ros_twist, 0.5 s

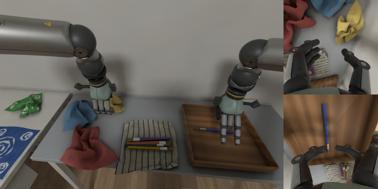R 526 -286 83, -6 0 -100, -100 1 6, 22, tips 0 -21 129, 23 102 129, 0 18 131, -23 100 131. L 552 190 133, 26 1 -97, 97 -2 26, 60, tips 0 40 145, 23 -38 147, 0 -38 147, -23 -38 147. Base. Camera 139 7 551, 75 7 -65, 9 -100 0

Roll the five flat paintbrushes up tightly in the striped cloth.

right_twist: {linear: {x: 0.006, y: -0.002, z: -0.027}, angular: {x: 0.00, y: 0.00, z: -0.02}}
right_gripper: {position: 0.022}
right_thumb: {thumb_x: 0.000, thumb_y: 0.000, thumb_z: 0.000}
right_index: {index_x: 0.000, index_y: 0.000, index_z: 0.000}
right_middle: {middle_x: 0.000, middle_y: 0.000, middle_z: 0.000}
right_ring: {ring_x: 0.000, ring_y: 0.000, ring_z: 0.000}
left_twist: {linear: {x: 0.000, y: 0.000, z: 0.000}, angular: {x: 0.00, y: 0.00, z: 0.00}}
left_gripper: {position: 0.060}
left_thumb: {thumb_x: 0.000, thumb_y: 0.000, thumb_z: 0.000}
left_index: {index_x: 0.000, index_y: 0.000, index_z: 0.000}
left_middle: {middle_x: 0.000, middle_y: 0.000, middle_z: 0.000}
left_ring: {ring_x: 0.000, ring_y: 0.000, ring_z: 0.000}
cmd_vel: {linear: {x: 0.000, y: 0.000}, angular: {z: 0.000}}
